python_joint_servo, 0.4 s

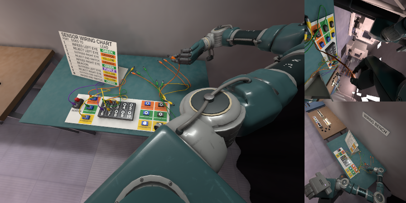R joints 63 112 -92 94 -4 83 -14, 323 -428 293, 81 49 -33, -51 86 3, 3, tips 14 33 124, 16 57 126, 7 45 63, -10 43 56, -22 42 51. Torso joints 828. Base. Head -44 64. Camera 95 -50 669, 32 -30 -90, -70 -72 0
arm.servo_j([1.096, 1.951, -1.606, 1.638, -0.068, 1.455, -0.246])
arm.gripper.move(0.003)
arm.move_thumb(0.014, 0.033, 0.124)
arm.move_index(0.016, 0.057, 0.126)
arm.move_middle(0.007, 0.045, 0.063)
arm.move_ring(-0.010, 0.043, 0.056)
arm.move_little(-0.022, 0.042, 0.051)
torso.move(0.828)
base.move(0.000, 0.000, 0.000)
head.move(-0.770, 1.115)

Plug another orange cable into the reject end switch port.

arm.servo_j([0.999, 1.938, -1.539, 1.672, -0.207, 1.353, -0.065])
arm.gripper.move(0.000)
arm.move_thumb(0.019, 0.058, 0.114)
arm.move_index(0.020, 0.032, 0.115)
arm.move_ring(-0.010, 0.043, 0.055)
arm.move_little(-0.021, 0.042, 0.051)
head.move(-0.769, 1.114)
